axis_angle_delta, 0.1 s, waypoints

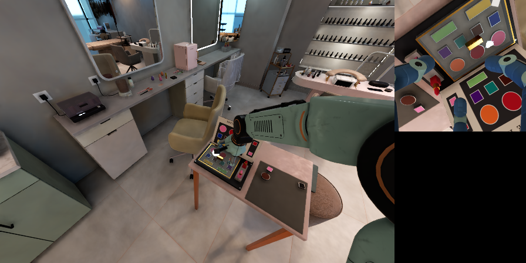R 469 208 171, 25 12 -96, 94 20 27, 68, tips 0 -42 147, 36 21 146, -37 21 146. Base. Camera 50 235 689, 69 22 -69, 31 -95 0

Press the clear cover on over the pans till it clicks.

done
